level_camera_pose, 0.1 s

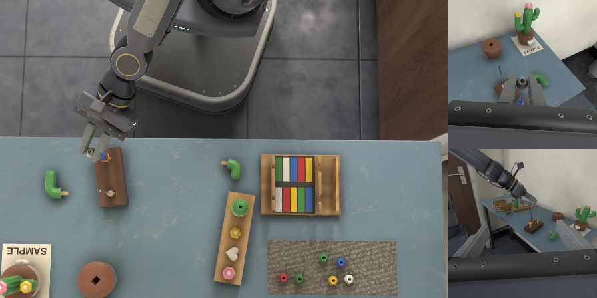R -518 1157 447, 77 11 -63, -63 -11 -77, 110. L -265 1231 160, -44 57 -70, -85 1 53, 18. Base. Camera 1434, 0 99 13, 100 0 0
R370789362577511437437489423110 L434808290456557430415501553018 B500500500

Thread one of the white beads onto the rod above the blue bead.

R370789362576511437437489423110 L434811291457557430415501553015
